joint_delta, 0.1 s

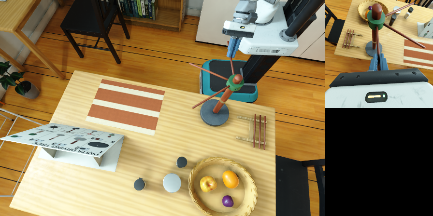R joints -52 4 126 49 23 -85, 310 433 1100, 9 61 -79, 99 6 16, 7. Torso joints 518. Base. Camera 552 942 1719, 4 -38 -93, -100 -6 -2

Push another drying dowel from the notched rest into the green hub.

R497505493502499502493
